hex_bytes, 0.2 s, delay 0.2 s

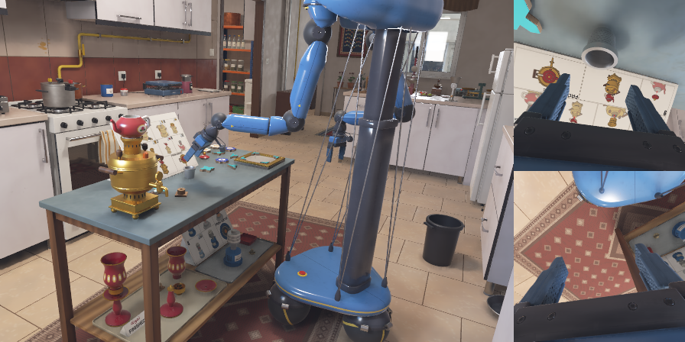R 448 529 1989, -3 100 4, -76 0 -65, 94. L -276 469 1694, -57 79 24, -37 1 -93, 78. Base. Camera 1330, 1 30 95, 100 -5 0

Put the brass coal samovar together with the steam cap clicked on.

8008008008008008000008008008008008008002B2800800800
